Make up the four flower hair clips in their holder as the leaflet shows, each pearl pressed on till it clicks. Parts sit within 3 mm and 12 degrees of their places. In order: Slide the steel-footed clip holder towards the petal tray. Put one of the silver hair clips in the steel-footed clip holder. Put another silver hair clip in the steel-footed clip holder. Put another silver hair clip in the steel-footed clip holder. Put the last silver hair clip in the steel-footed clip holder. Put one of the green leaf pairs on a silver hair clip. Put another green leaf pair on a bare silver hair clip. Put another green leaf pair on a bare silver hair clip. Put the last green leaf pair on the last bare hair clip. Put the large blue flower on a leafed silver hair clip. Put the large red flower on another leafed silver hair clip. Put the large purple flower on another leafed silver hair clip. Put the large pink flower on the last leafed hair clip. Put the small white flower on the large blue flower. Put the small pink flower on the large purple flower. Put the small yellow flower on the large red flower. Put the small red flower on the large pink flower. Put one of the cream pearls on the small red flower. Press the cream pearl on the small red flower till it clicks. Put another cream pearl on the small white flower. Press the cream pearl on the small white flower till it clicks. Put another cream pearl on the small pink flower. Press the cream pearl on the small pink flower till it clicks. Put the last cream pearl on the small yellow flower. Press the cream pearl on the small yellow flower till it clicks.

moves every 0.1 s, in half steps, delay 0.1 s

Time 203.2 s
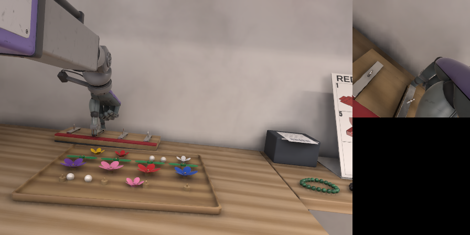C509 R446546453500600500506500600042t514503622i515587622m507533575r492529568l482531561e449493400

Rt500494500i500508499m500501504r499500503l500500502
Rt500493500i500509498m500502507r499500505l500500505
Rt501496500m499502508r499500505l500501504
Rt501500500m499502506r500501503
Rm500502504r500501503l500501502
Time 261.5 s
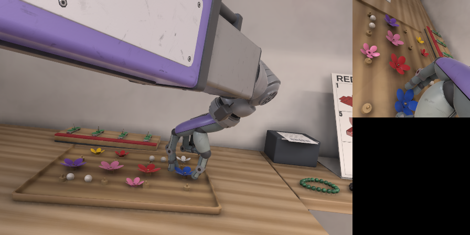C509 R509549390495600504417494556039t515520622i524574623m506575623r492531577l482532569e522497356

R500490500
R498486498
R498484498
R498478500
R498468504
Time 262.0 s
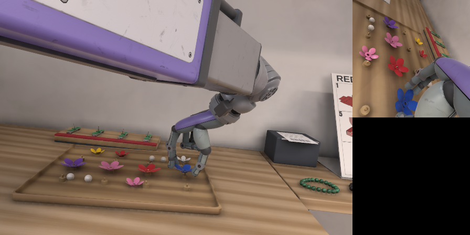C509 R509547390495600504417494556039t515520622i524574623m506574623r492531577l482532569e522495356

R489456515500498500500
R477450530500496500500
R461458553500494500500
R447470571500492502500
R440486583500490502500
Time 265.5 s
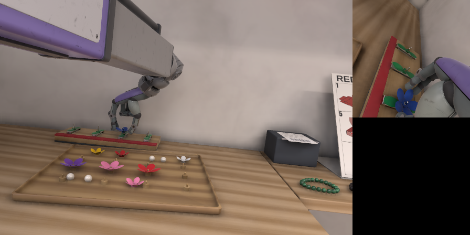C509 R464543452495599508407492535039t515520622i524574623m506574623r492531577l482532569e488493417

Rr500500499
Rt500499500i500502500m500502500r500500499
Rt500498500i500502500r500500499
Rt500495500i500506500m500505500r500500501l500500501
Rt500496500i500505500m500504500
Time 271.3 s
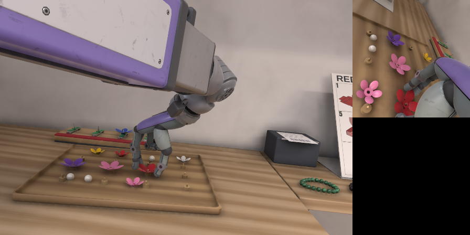C509 R489549390495600504417494555038t515518622i524570623m506573623r491531577l482532569e505497354

R500494500
R500490500
R500486498
R500484498
R500474500
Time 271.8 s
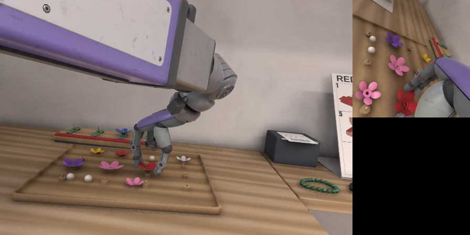C509 R489548390495600504417494555038t515518622i524570623m506573623r492531577l482532569e505496354

R496464504
R485454515500498500500
R471450529500496500500
R451460550500494500500
R436474566500492500500
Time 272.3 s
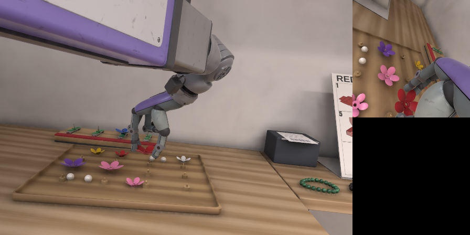C509 R486539393495600503416494554037t515519622i524569623m506573623r492531577l482532569e503488357

R423488577500492500500
R420494581500492500500
R420498581502490502500
R420498581502490502500
R420498579502490502500
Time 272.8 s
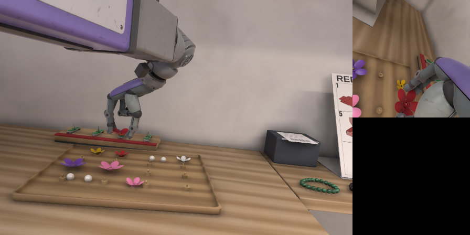C509 R470535409495600502413495549037t515519622i524569623m506573623r492531577l482532569e489485376

R420498581502490500500
R420498581502492500500
R420498581502492500500
R420498581502490502500
R422498581502490502500
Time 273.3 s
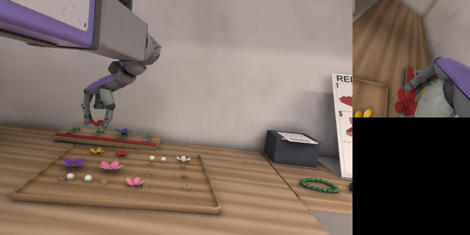C509 R450535430495600502409495541037t515519622i524569623m506573623r492531577l482532569e473485398

R427498576502492502500
R434500566502492500500
R445506555502494500500
R458510542502496500500
R472512525502498502500
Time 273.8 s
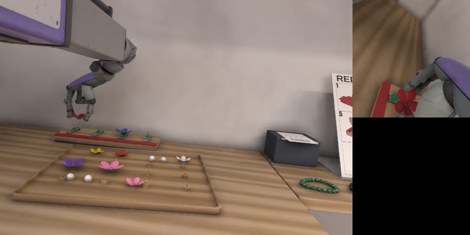C509 R431536450495600501406495533037t515519622i524569623m506573623r492531577l482532569e459486418

R485510515502498502500
R495506506
R500502500
hold
hold
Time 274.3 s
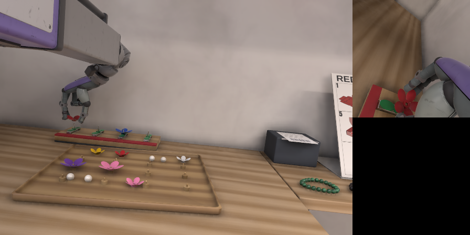C509 R426539454494600502405494532037t515519622i524569623m506573623r492531577l482532569e456489422

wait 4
R502496496
hold
hold
R502498498
hold
R502498498496498496500
R500500500491496487500
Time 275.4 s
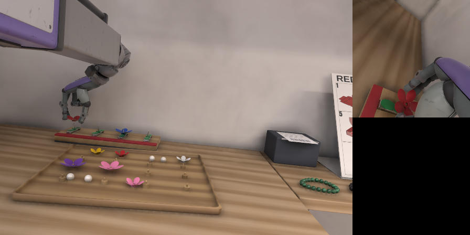C509 R426539454494600502405494532037t515519622i524569623m506573623r492531577l482532569e456489422

R498504500489494485500
R498508500
R502510498
R502512496
R502512496
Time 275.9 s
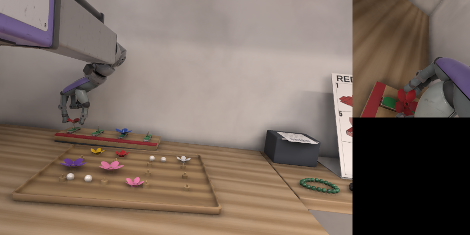C509 R426541454502600496404503529037t515519622i524569623m506573623r492531577l482532569e453488426

R502510498
R502506498
R502502498t500502500i500503500
R500500498t500501500i500504500m500501500r500499500
Rt500499500i500506500m500503500r500500501l500500501
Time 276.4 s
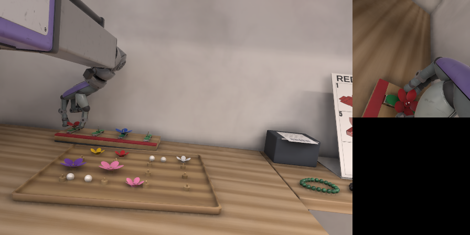C509 R427543454502600496404503529037t515519622i524569623m506573623r492531577l482532569e453491426

Rt500496500i500507500m500506500
Rt500495500i500507500m500506500l500501502
hold
hold
hold
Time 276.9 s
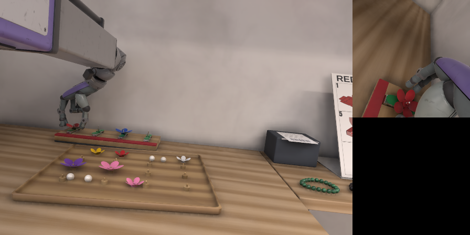C509 R426544454502600496404503529050t515515622i524580623m506580623r492531578l481532571e453491426

hold
R502488498
R502480496
R505468488500502500500
R510462477500504500500
R519462452502506502500
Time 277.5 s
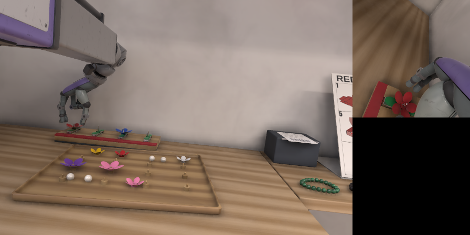C509 R427540453502600496405503530050t515515622i524580623m506580623r492531578l481533571e453488425

R527472428502508502500
R535486407502512504500
R537494399502514504500
R540498395502514502500
R540498393502512502500
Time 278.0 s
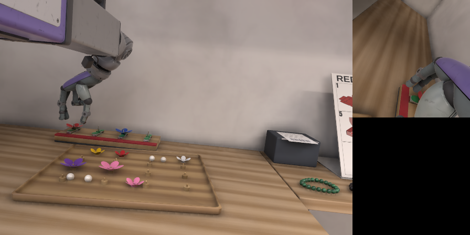C509 R434535433499600499408499539050t515515622i524580623m506580623r492531578l481533571e459484404

R540498391502512502500
R540498391502514504500
R540498395502514502500
R540498395502514502500
R537502403502512502500
